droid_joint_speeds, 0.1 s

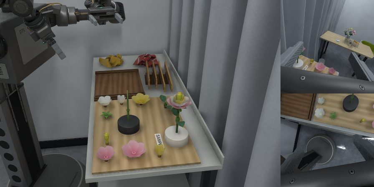R joints 134 48 -79 143 -68 33 -20, 347 -176 398, 24 37 -90, 70 -70 -10, 110. L joints 84 33 -49 135 -55 -34 -57, 498 12 461, 59 -80 -10, -80 -59 4, 102. Torso joints 758. Camera 861 -1045 766, -18 84 -51, 98 21 -1

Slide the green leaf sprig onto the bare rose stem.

[0.00, 0.00, 0.00, 0.00, 0.00, 0.00, 0.00, 0.00, -0.31, 0.05, -0.08, -0.36, 0.05, 0.21, -0.49, 0.15, 0.000]
